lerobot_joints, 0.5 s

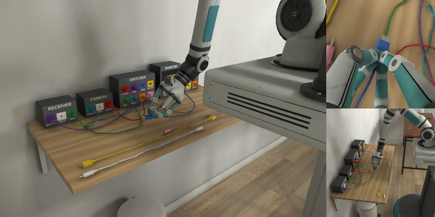R joints 13 48 118 -103 -46 126, 514 76 974, 17 69 -71, 87 -43 -21, 5, tips 0 -12 147, 4 -3 148, 9 8 147, -2 7 148, -9 -5 147. Torso joints 862. Base. Camera -161 588 1336, 71 -59 -38, -63 -77 1
{"j1.pos": 13.3, "j2.pos": 47.9, "j3.pos": 118.5, "j4.pos": -102.8, "j5.pos": -46.5, "j6.pos": 126.5, "grip.pos": 3, "thumb_x.pos": 0.0, "thumb_y.pos": -12.3, "thumb_z.pos": 146.7, "index_x.pos": 4.1, "index_y.pos": -2.5, "index_z.pos": 147.9, "middle_x.pos": 8.7, "middle_y.pos": 7.9, "middle_z.pos": 146.9, "ring_x.pos": -2.0, "ring_y.pos": 6.5, "ring_z.pos": 148.4, "little_x.pos": -9.3, "little_y.pos": -4.7, "little_z.pos": 146.9, "t1.pos": 862.0, "forward.pos": 0.0, "left.pos": 0.0, "turn_left.pos": 0.0}

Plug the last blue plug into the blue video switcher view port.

{"j1.pos": 13.3, "j2.pos": 39.5, "j3.pos": 125.1, "j4.pos": -90.8, "j5.pos": -40.6, "j6.pos": 131.5, "grip.pos": 10, "thumb_x.pos": 0.0, "thumb_y.pos": 7.4, "thumb_z.pos": 134.0, "index_x.pos": -23.7, "index_y.pos": 7.5, "index_z.pos": 126.0, "middle_x.pos": -10.4, "middle_y.pos": -13.9, "middle_z.pos": 126.3, "ring_x.pos": 14.5, "ring_y.pos": -20.0, "ring_z.pos": 125.9, "little_x.pos": 17.2, "little_y.pos": 6.2, "little_z.pos": 125.9, "t1.pos": 861.9, "forward.pos": 0.0, "left.pos": 0.0, "turn_left.pos": 0.0}
